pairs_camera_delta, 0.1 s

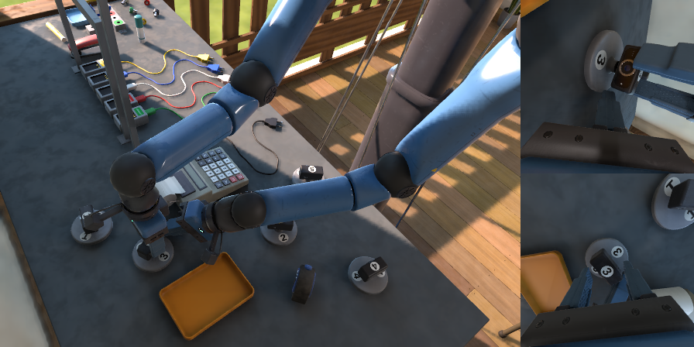R -235 141 816, -10 62 78, -62 -65 44, 54. L -220 128 879, -89 23 39, -45 -60 -66, 0. Base. Camera 1678, 9 -62 -78

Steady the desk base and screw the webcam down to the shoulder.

R: position x=-3 y=+10 z=+10 rotation rx=+0.0 ry=-0.1 rz=-0.3 grip=-40 | L: position x=-1 y=+7 z=+9 rotation rx=+0.4 ry=+1.3 rz=-0.8 grip=+1 | base forward=+0 left=+0 turn_left=+0.0
